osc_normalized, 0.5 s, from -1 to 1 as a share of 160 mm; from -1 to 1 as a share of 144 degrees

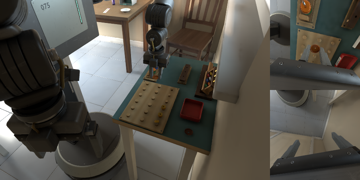R 480 -370 272, 0 0 -100, 88 47 0, 110. L 443 173 79, 1 0 -100, 100 8 1, 31. Camera 696 -455 588, -39 64 -66, 88 48 -5

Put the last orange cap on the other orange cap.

[0.000, 0.000, 0.000, 0.000, 0.000, 0.000, -1.00, -0.312, 0.535, 0.046, 0.000, 0.000, 0.000, 0.99]
